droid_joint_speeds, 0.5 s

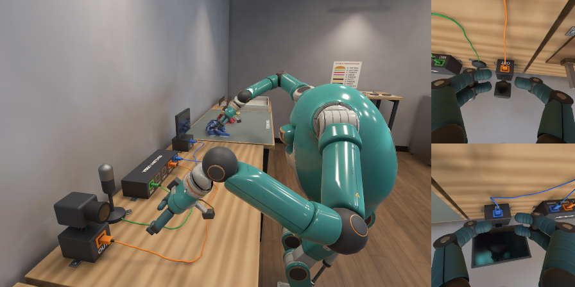R joints 90 99 -78 129 -120 45 155, 523 -298 142, 63 15 -76, -11 99 10, 34, tips 0 -26 129, 12 25 131, -12 25 131. L joints 17 61 34 102 -111 79 89, 503 539 147, 67 -9 -73, 5 100 -7, 35, tips 0 26 129, 12 -25 130, -12 -26 131. Torso joints 431. Base. Camera 269 982 518, 19 -92 -34, -98 -20 0

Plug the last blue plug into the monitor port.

[0.00, 0.09, 0.03, 0.11, -0.01, 0.02, 0.04, 0.73, 0.000, 0.000, 0.000, 0.000, 0.000, 0.000, 0.000, 0.000, 0.000, 0.00, 0.00, 0.00, 0.00, 0.00, 0.00, 0.00, 0.72, 0.000, 0.000, 0.000, 0.000, 0.000, 0.000, 0.000, 0.000, 0.000, 0.000, 0.000, 0.000, 0.000]
